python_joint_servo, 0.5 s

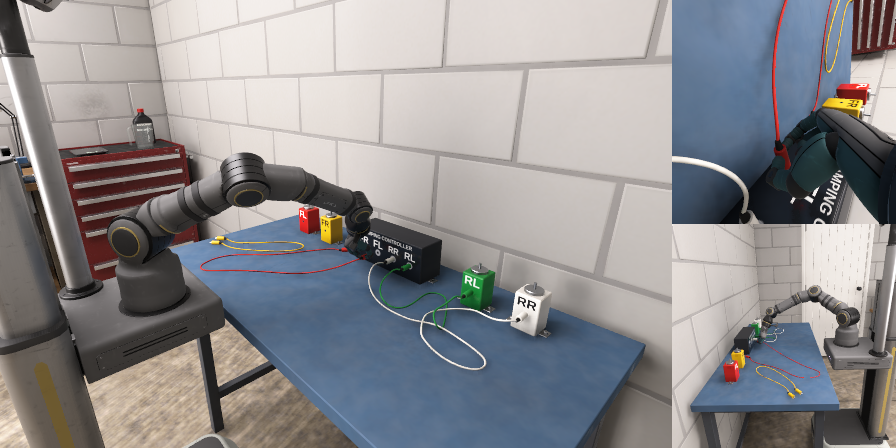R joints 52 59 48 77 -10 41 -126, 604 -123 43, 54 -22 -81, -1 96 -27, 4, tips 15 27 90, 15 49 92, 5 38 53. Torso joints 511. Base. Camera -122 -855 526, 60 72 -34, 76 -65 -2
arm.servo_j([0.906, 1.028, 0.843, 1.351, -0.176, 0.716, -2.194])
arm.gripper.move(0.004)
arm.move_thumb(0.015, 0.027, 0.090)
arm.move_index(0.015, 0.049, 0.092)
arm.move_middle(0.005, 0.038, 0.053)
torso.move(0.511)
base.move(0.000, 0.000, 0.000)

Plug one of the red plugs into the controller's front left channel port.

arm.servo_j([0.782, 1.127, 0.804, 1.129, -0.199, 0.795, -2.179])
arm.gripper.move(0.000)
arm.move_thumb(0.015, 0.035, 0.087)
arm.move_index(0.016, 0.041, 0.087)
